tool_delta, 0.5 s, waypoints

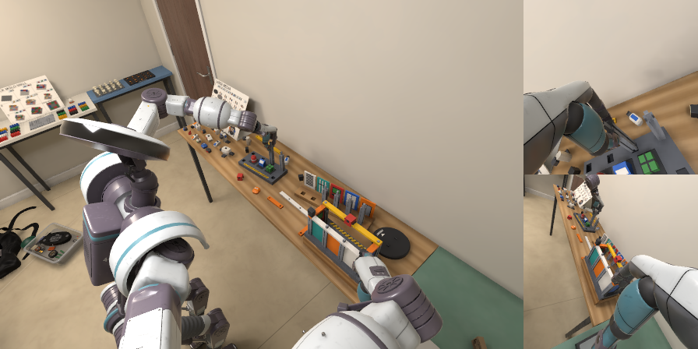R 183 722 295, 0 100 0, 13 0 99, 119, tips 21 -14 152, 30 130 154, 6 130 154. L -50 906 1186, 1 100 3, -64 3 -76, 4, tips 22 -42 153, 24 -76 155, 8 -55 79. Camera 1065, -7 68 73, 99 11 0

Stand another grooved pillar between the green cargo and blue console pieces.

R500500500t500500500i500500500m500500500 L500503507503500502497t502488497i502511497m500500500
